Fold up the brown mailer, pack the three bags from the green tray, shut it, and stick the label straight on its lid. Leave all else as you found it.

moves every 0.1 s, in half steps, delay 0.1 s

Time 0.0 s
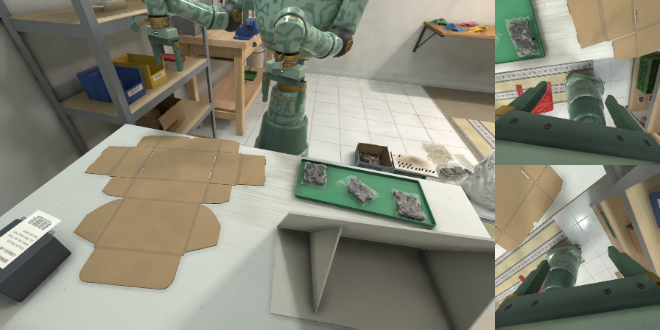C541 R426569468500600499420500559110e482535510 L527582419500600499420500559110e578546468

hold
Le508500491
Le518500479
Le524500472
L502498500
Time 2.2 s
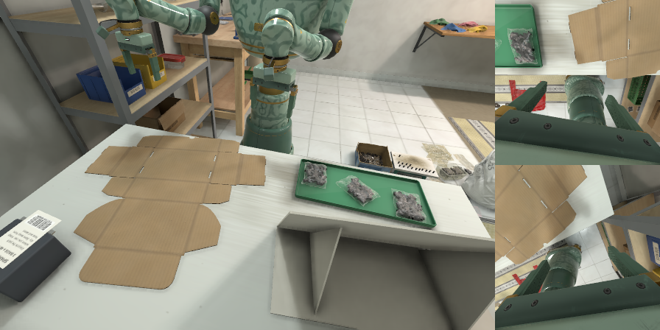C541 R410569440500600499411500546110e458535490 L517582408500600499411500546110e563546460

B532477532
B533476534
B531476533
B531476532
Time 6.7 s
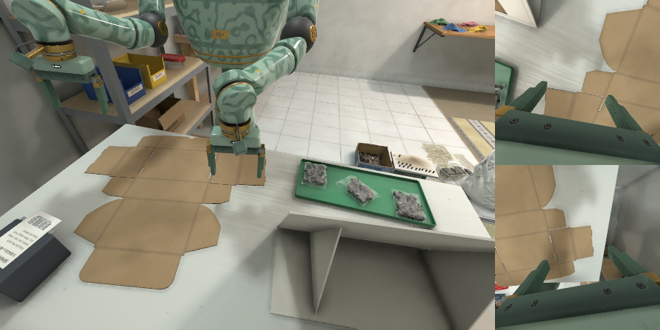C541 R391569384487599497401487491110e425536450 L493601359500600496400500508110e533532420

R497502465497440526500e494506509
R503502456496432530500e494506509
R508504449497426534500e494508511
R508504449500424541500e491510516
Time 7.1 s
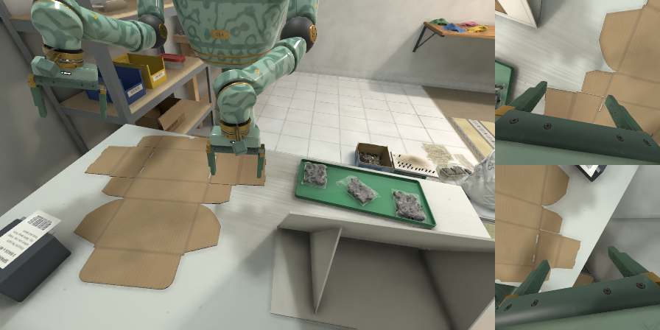C541 R392570374470594484422466447110e424537452 L493601359500600496400500508110e533532420

R490496457502424560500e482514527
R464480474508430583500e471520543
R455462489510434602500e460524555
R473448493510434612500e454524564
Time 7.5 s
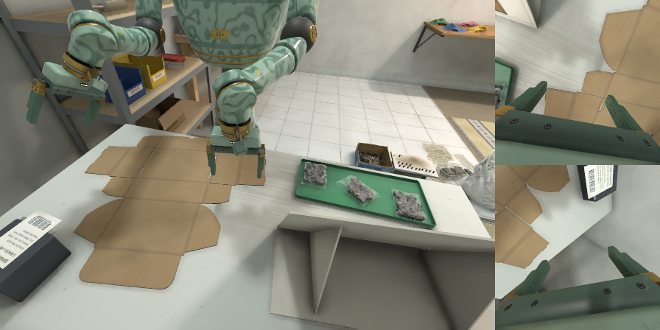C541 R386567368436568465486444418110e418541459 L493601359500600496400500508110e533532420

R486438499518428626500
R495430505531428641500
R520432492543428651500e440506567
R560452475552426659500e453502554
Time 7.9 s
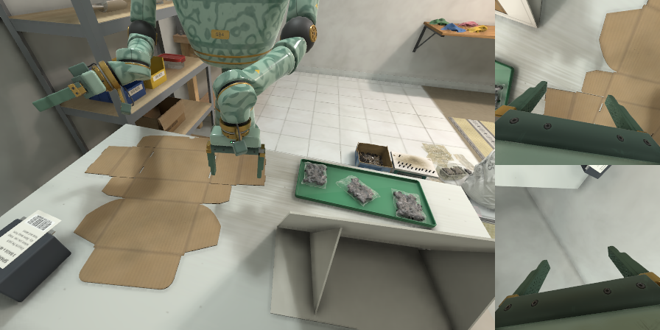C541 R386553367427505432568494427110e406544474 L493600359500600496400500508110e533532420

R598488469553430653500e464498540
R610510459548438636500e476496518
R599514442538448604500e494496491
R585514431531454580500e506496471
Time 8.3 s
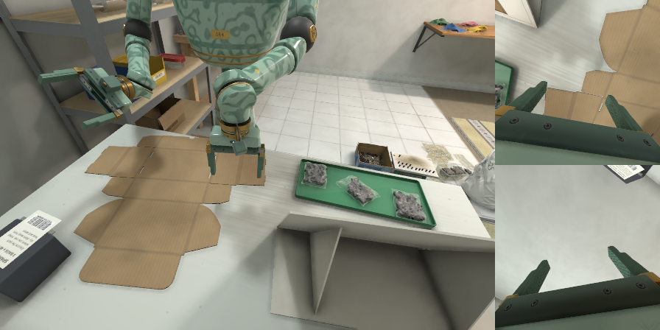C541 R407553358475483405554579471110e401543478 L493600359500600496400500508110e533532420

R578520434529458569500e511494465
R571530443531460567500e511494464
R562540453532460566500e511494464
R554550466534460564500e513494466
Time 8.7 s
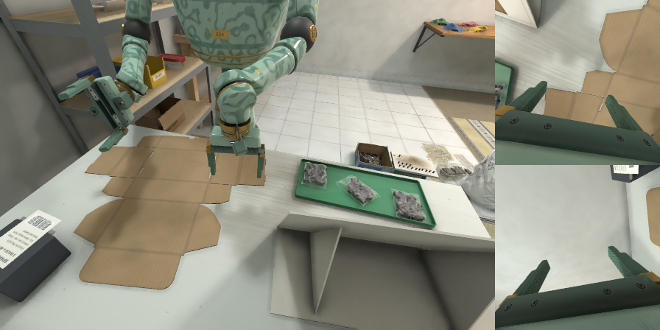C541 R422560346509501400512599502110e404542470 L493601359500600496400500508110e533532420

R544558476535462562500
R535564487535462560500
R525568499536462556500e515490468
R515566509536462554500e515490468
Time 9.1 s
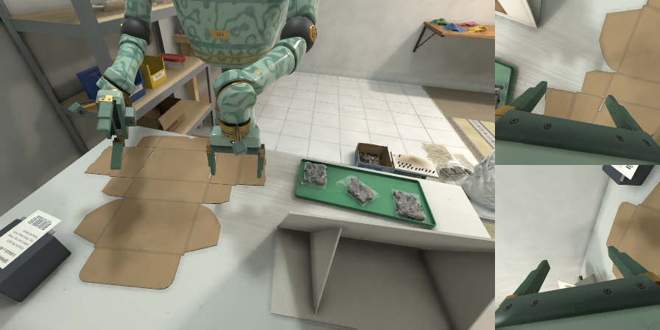C541 R430574343528534410464591523110e407540463 L493601359500600496400500508110e533532420

R509564518535464552500e514490470
R499562524535464548500e514490470
R494554529534466544500e514490472
R489548535533468539500e511490474
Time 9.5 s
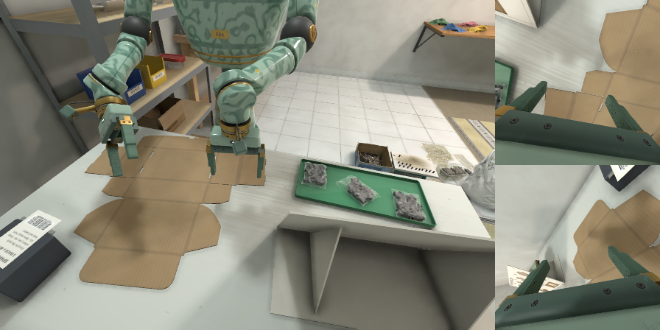C541 R431587347532564430429565528110e410538457 L493601359500600496400500508110e533532420

R487542536531468537500e511488476
R482536539532470533500e511490476
R480528537529472528500e510490480
R480522537527476526500e510490482
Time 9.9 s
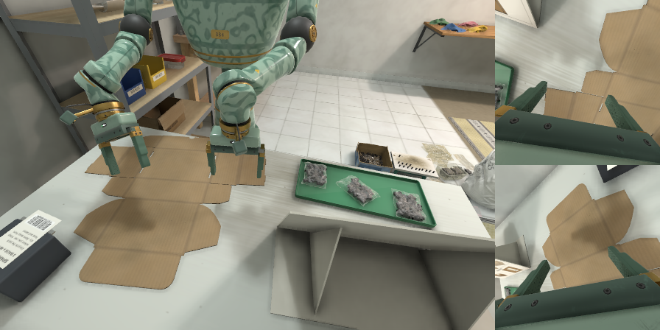C541 R427595355527584453411540521110e412536453 L493601359500600496400500508110e533532420

R479516535524478523500e507490483
R481512533521480518500e507492485
R484510527517482516500e507494487
R487506522516486513500e506494489
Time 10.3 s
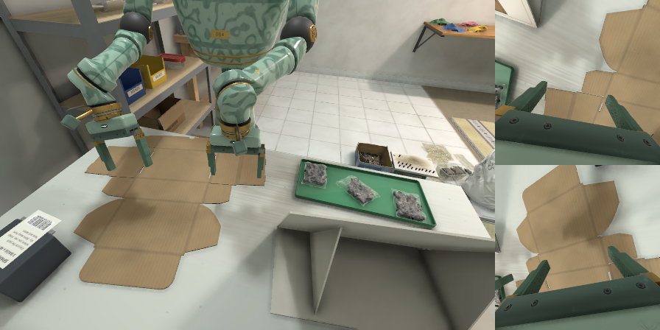C541 R423598362519594470403524511110e414535450 L493601359500600496400500508110e533532420

R488504518512490511500e504494491
R491500513509494506500e503496495
R495500507505496503500
R499500504
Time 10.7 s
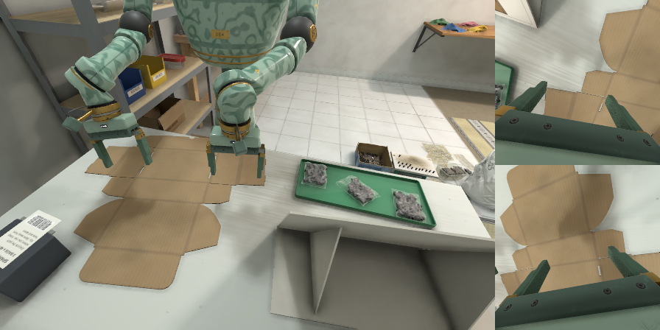C541 R421598364516596478402518508110e414534449 L493601359500600496400500508110e533532420

hold
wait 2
R500498500 L500498500
Re500508502 Le502506500
Re500518502 Le504516501
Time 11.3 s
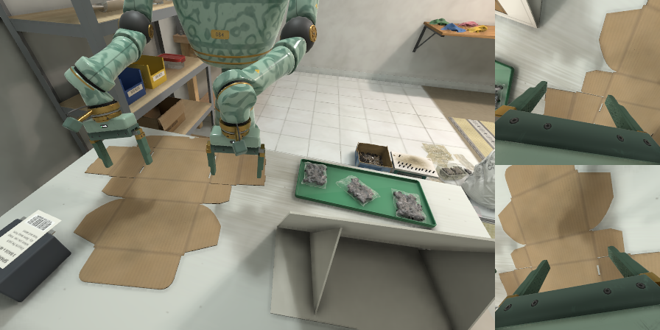C541 R421598364516596478402517507110e414534449 L493600359500600496400500508110e533532420

R500498502e501528504 L502498502e506526501
Re501534504 Le504534503
Re502540502 Le502540502
Re502544500 L498498500e502544500
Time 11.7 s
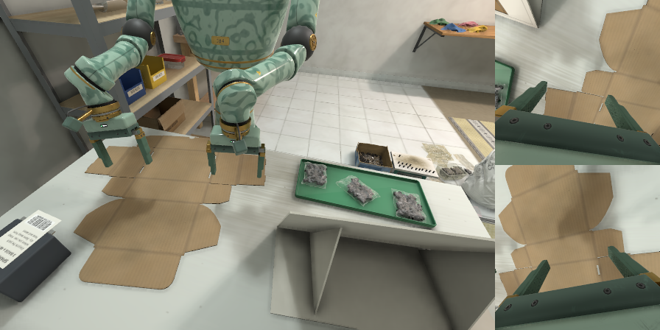C541 R421598365516596478402518507110e414541450 L493600359500600496400500508110e534539421

R500498498e502544498 Le500544498
Re503544496 Le498544500
Re503542496 Le496544499
Re503540496 L500500502e496542499
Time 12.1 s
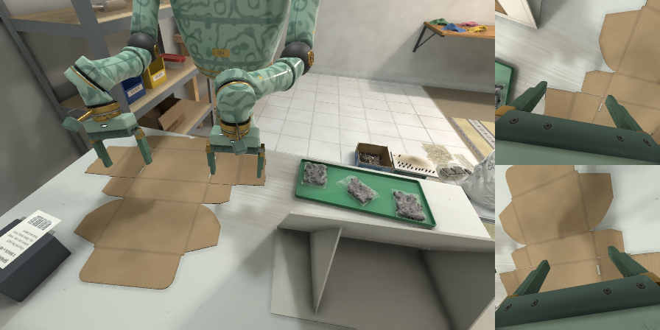C541 R421598365515596478402517507110e415551449 L493600359500600496400500508110e534549421

R500500500e503536495 Le494536499
Re505530495 Le494530499
Re503522496 L500500500e495522497
L500502500e496514497
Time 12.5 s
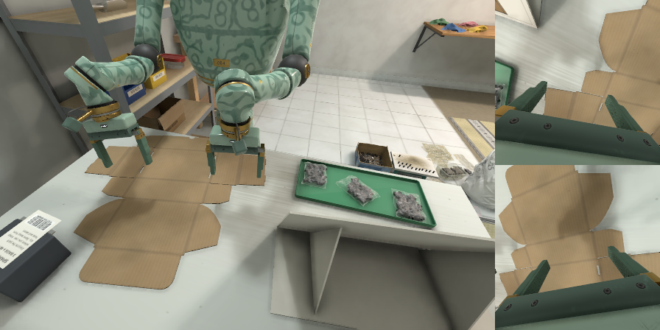C541 R421598364516596478402518507110e416557448 L493600359500600496400500507110e533556420

hold
hold
R502502502
R502502502
hold
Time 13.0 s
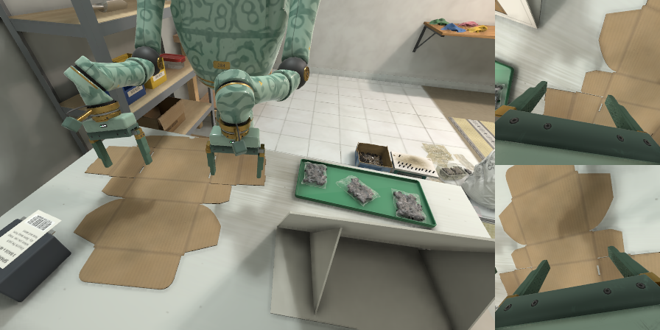C541 R421598365515596478402517507110e416558448 L493600359500600496400500507110e533556420

R500502500500500500460 L500502502502500500460
R500520500500500500460 L502520502502500500460
R502540502500500500460 L502540502500500500460
R502552502500500500460 L502552502500502500460
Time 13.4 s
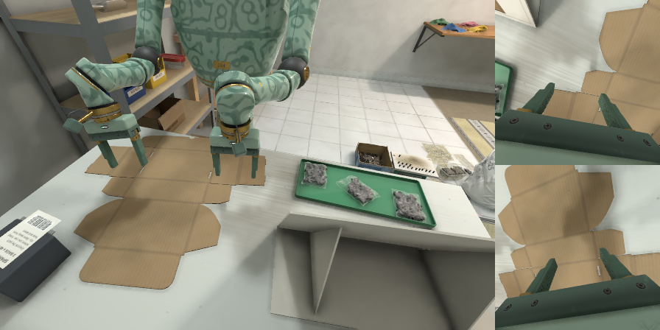C541 R421601364516596478402517507068e415558449 L493603359500600497400500507070e533556420

R502554502500500500460 L500552502500502500460
R502554502500500502471 L500552502500500500470
R504550503 L502550502
R504534503 L502532502
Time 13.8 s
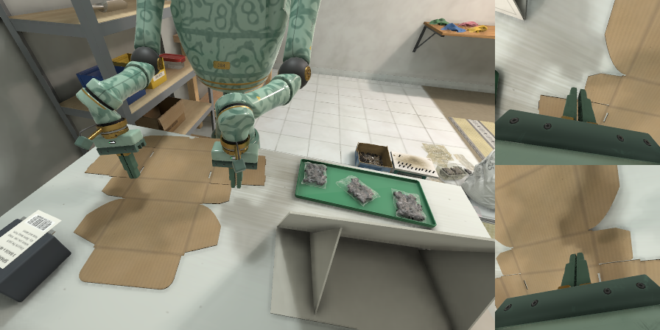C541 R422613365515597478402517507000e415558450 L493615359500600497400500508000e534556420

hold
L500500502
hold
hold
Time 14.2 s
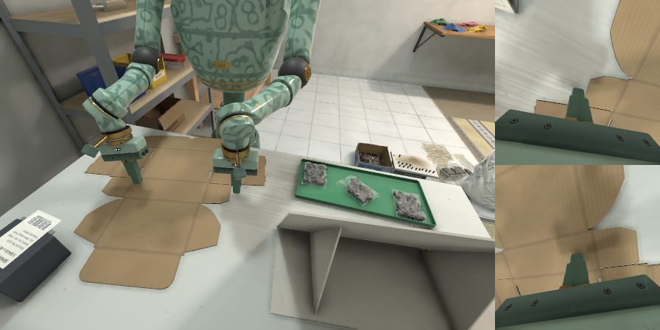C541 R422616365515596478402517507000e414559450 L493618359500600497400500508000e534557420

hold
R500510500 L500510500
R500520500 L500520500
R498526500 L498526500
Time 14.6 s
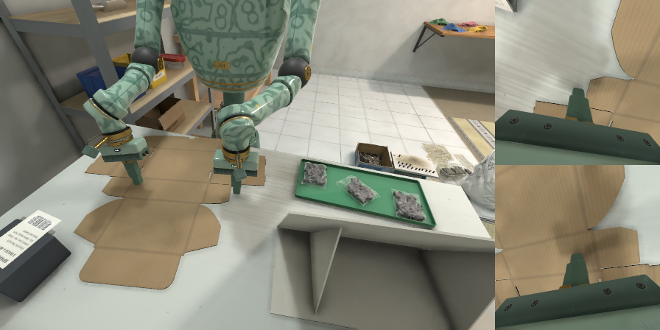C541 R422618365515596478402517507000e414558449 L493620359500600497400500508000e534556420

R498522500498500500500 L498522500
R500514502 L500514502498500502500
hold
hold
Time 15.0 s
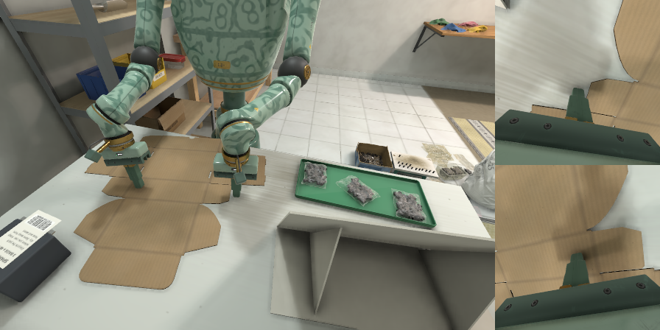C541 R422620365515596477402517507000e414558449 L493622359499600496400500508000e534556420

R500510502502500498500 L487506504
L478502506
L476502505
L487500504502500502500
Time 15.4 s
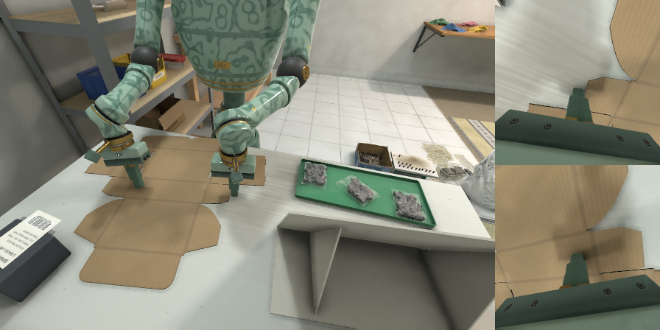C541 R422620365516596477402518507000e414558449 L491622360500600496400500508000e532556420

L492490500502500513500
L490476500503500525500
L488468500502500531500
L484468501502500533500
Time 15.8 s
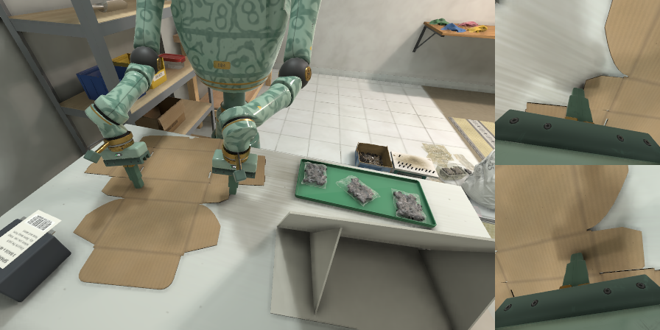C541 R422620365515596478402518507000e414558449 L490618360486599498401487508000e536558422

L479470502504500531500
L475470501504500529500
L471472502502500523500
L467476504500500512500
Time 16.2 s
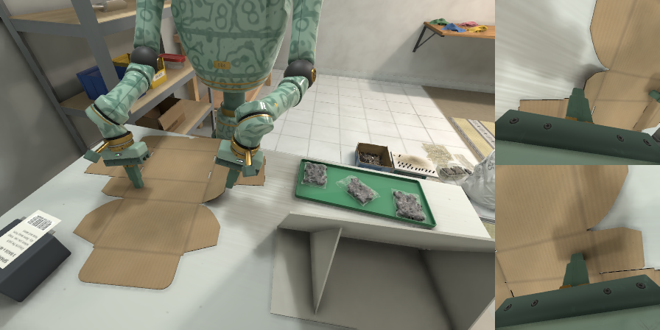C541 R421620365515596477402517507000e414558449 L487612360468595499406468508000e539559424

L448480506496498507500
L434484505493498503500
L432494505491496502500
L434506505490496500500
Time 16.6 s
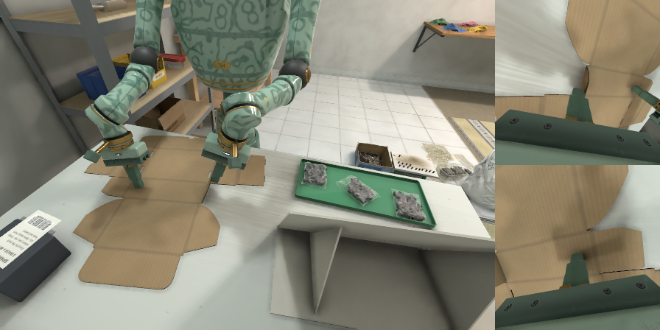C541 R421620365516596477402518507000e414558449 L474608361465594495406465508000e533559424

L442520507489496496500
L450530504489498492500
L463540503490498488500
R502508502 L475544501491498484500
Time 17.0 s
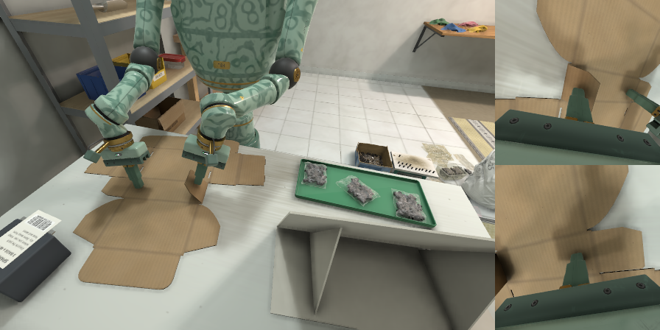C541 R421620365516596478402518507000e414558449 L464614362470595487405471508000e526558425

R495490503502500500500 L488538500495498487500
R481474504505500503500 L498526500498500491500
R446476505510500510500 L502512500499500494500
R413492507516500513500
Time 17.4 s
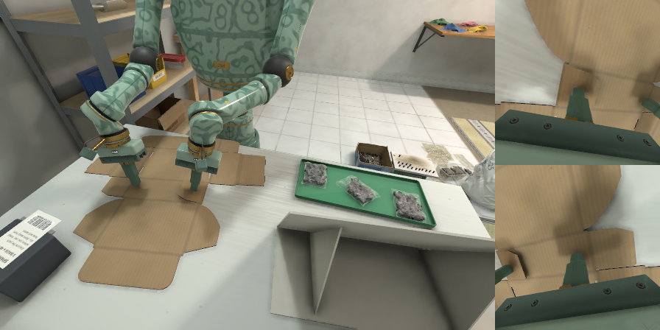C541 R416616366512597481401514508000e412557448 L462619362478596484403479508000e522556424

R394504507519498516500
R396506508519498516500
R414510509516498513500
R438518506511500508500
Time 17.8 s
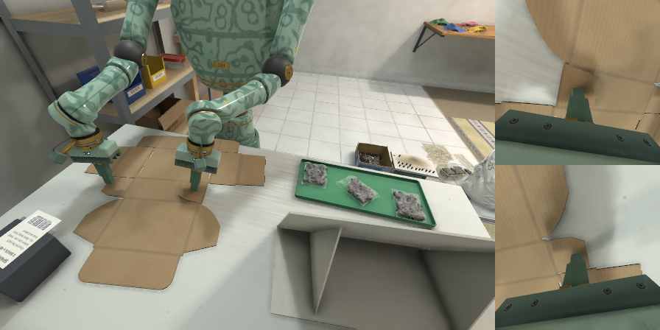C541 R396618367502600494400503508000e405550441 L462619362478596484403479508000e521556424

R467524502505500505500
R488524500
R500514500
hold
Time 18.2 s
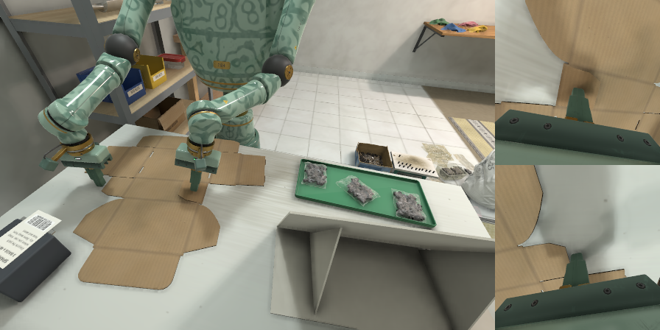C541 R391621367500600497400500508000e403547438 L462619362478596484403479508000e521556424

hold
R510506500
R517502497
R519502498
R513500498498500498500
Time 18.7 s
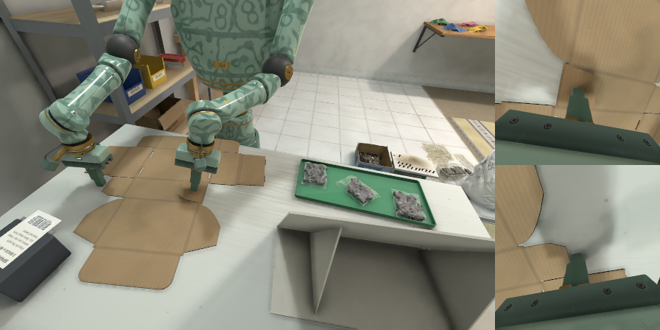C541 R393621367499600497400500508000e404548438 L462619362478596484402479508000e521556424

R508490500498500487500
R509478498497500475500
R513470496496500469500
R517468497496500469500
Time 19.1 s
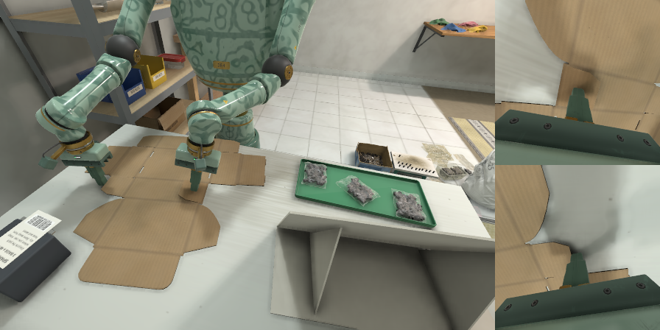C541 R393618367510599496401511508000e402547439 L462619362478596484402479508000e522556424

R521470498498500469500
R525472497498500471500
R527474495498500477500
R533476496498500487500
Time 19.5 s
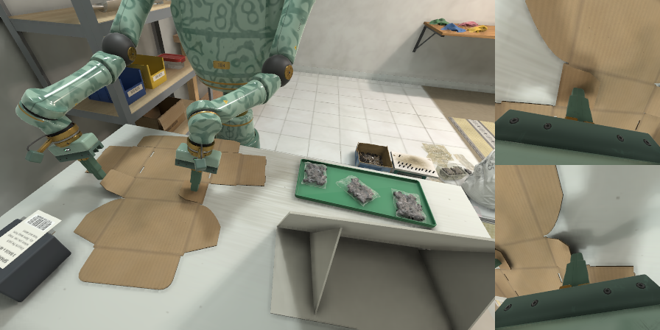C541 R396612367530595494405530507000e401546438 L462619362479596484402480508000e522556424

R552480496495502495500
R566484495492502498500
R571496494490502498500
R566508495490504500500
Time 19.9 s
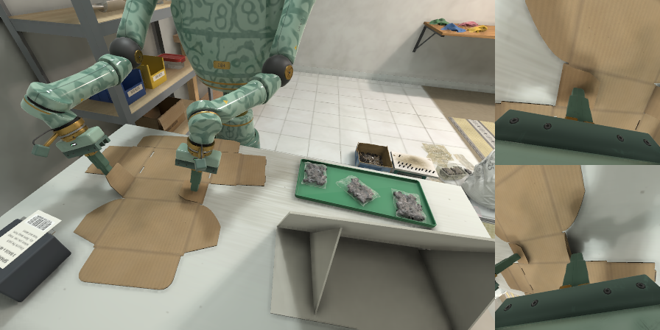C541 R407608366533594490406534507000e407552443 L462619362478596484402479508000e522556424

R560522496491504504500
R548530495492504509500
R537540497493502515500
R525544499495500517500 L502504502502500502500
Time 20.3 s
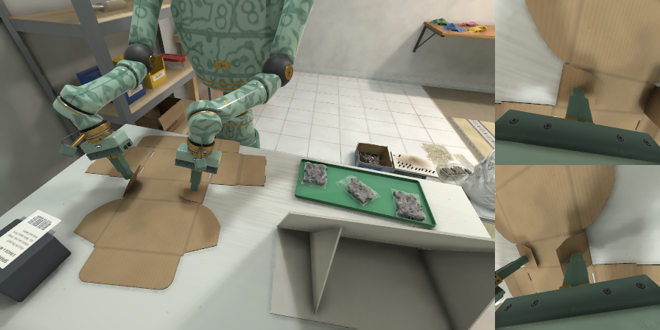C541 R419613365529594483405530508000e413557447 L462619362478596484402479508000e522556424

R514538501497500516500 L505482503504502511500
R504526501498500510500 L510460510506502520500
R500512502 L513460535505500517500
R500510502502500502500 L515476566504500509500e541536551
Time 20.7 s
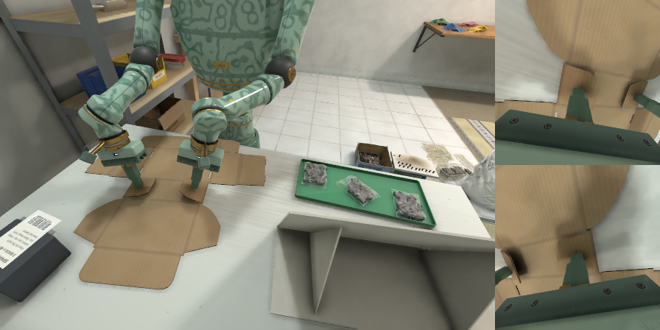C541 R422619365520596480403521507000e415557448 L464614364470594487405471508000e527560428

R500510502502500500500 L512490584505502503500
L509500596506502499500
L506508603507502493500
L503512609511504488500
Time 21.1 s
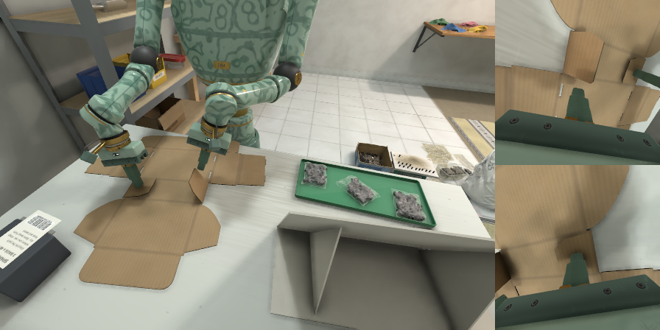C541 R422619365519596480402521507000e415557447 L466612382468594490405469508000e533567442

L498514610511504486500
L498516610511504484500
L499516606511502486500e496508558
R498504502500500498500 L500520594509502485500e504506542
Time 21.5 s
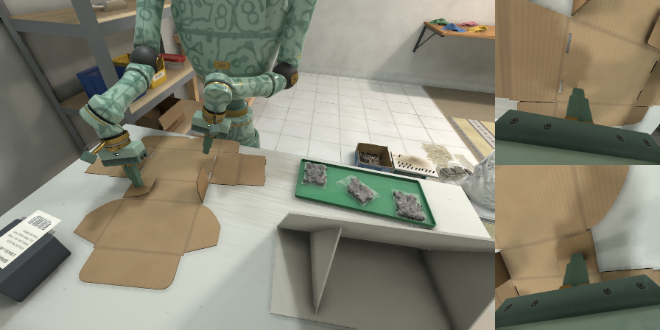C541 R422619365519596480402521507000e415557447 L466615405477597498403478508000e532569455

R485478503505500487500 L500530561506502491500
R466448505507498477500 L501534527
R447440512508496479500 L502524509
R440456525512496490500
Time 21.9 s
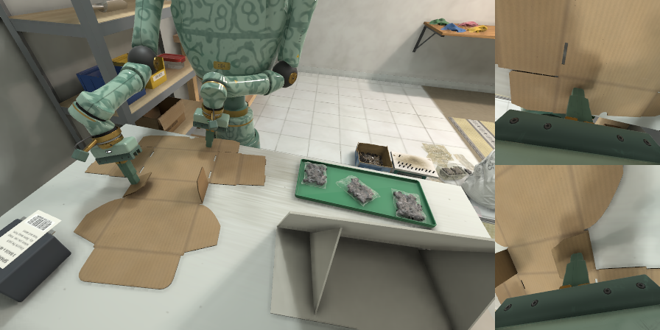C541 R417612366529594484405531507000e411556446 L466621416482598501402482508000e533570458

R445478558515496507500
R460494588517496518500
R466506607516496524500
R470510610512498523500
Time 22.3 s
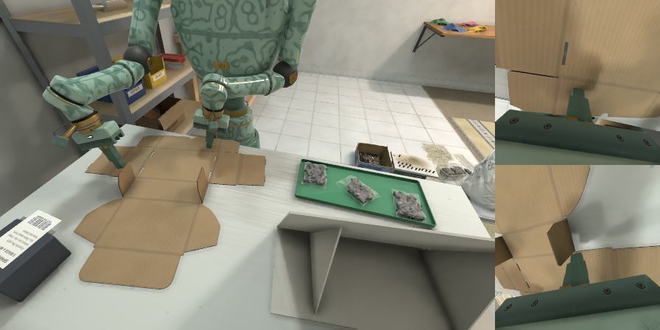C541 R407609379524597494403524508000e409561456 L466621416482598501402482508000e533570458

R470518610508498520500
R471524606505500515500e489526598
R471528604503500515500
R471528604503500515500
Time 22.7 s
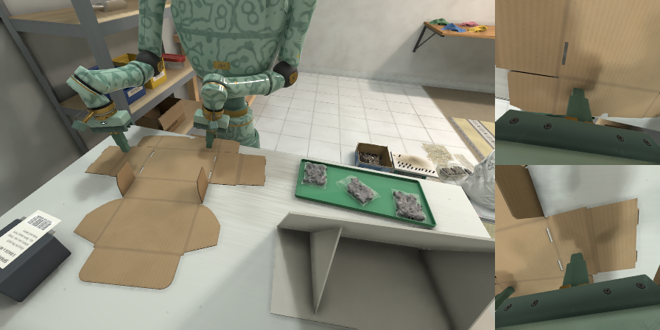C541 R400613402510599498401510508000e407567477 L466621416482598501402482508000e533569458

R475528595503498515500
R478530579502498513500
R488530549501500506500
R494528521
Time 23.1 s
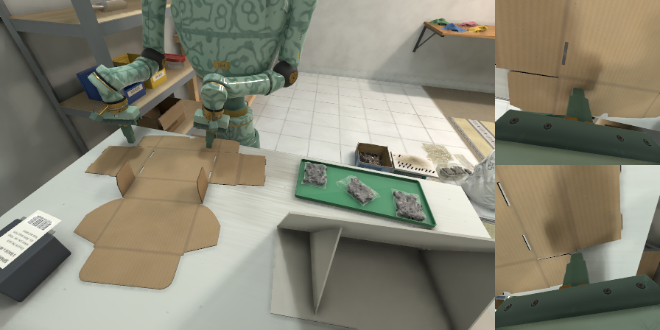C541 R395619420500600499400501507000e405568493 L466621416482598501402482508000e533570458

R499518504
hold
R500506500
hold
R502506500
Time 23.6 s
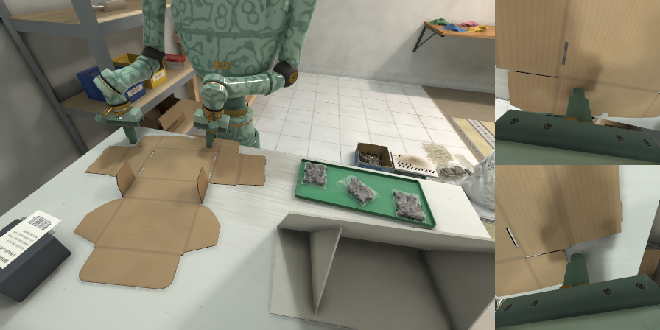C541 R395622421500600500400500508000e404568494 L466621416482598501402482508000e533569458

R512504500
R522502500
R522502500
R515500499
